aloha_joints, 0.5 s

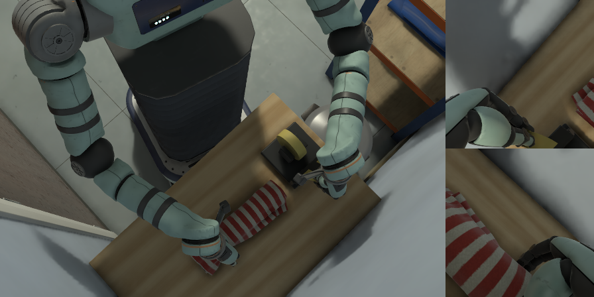R joints 33 17 -23 79 58 -98 47, 493 -137 38, -34 2 -94, 92 23 -33, 49, tips 13 5 105, 17 67 105, 3 68 105. L joints 43 21 -31 87 81 -132 103, 474 120 122, -46 -11 -88, -86 -22 47, 0, tips 12 -35 106, 19 -43 106, 4 -40 106. Torso joints 374. Base. Camera 533 -165 1335, -18 10 -98, 48 88 0
[0.747, 0.365, -0.539, 1.518, 1.414, -2.298, 1.791, 0.00, 0.012, -0.035, 0.106, 0.019, -0.043, 0.106, 0.004, -0.040, 0.106, 0.568, 0.298, -0.407, 1.377, 1.017, -1.709, 0.822, 0.61, 0.013, 0.005, 0.105, 0.017, 0.067, 0.105, 0.003, 0.068, 0.105, 0.374, 0.000, 0.000, 0.000]

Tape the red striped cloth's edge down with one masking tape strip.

[0.802, 0.393, -0.541, 1.574, 1.573, -2.432, 1.936, 0.00, 0.015, -0.059, 0.096, 0.016, -0.027, 0.098, 0.004, -0.031, 0.101, 0.315, 0.373, -0.436, 1.676, 0.701, -1.286, 0.715, 0.43, 0.013, 0.025, 0.103, 0.017, 0.056, 0.104, 0.004, 0.062, 0.104, 0.374, 0.000, 0.000, 0.000]
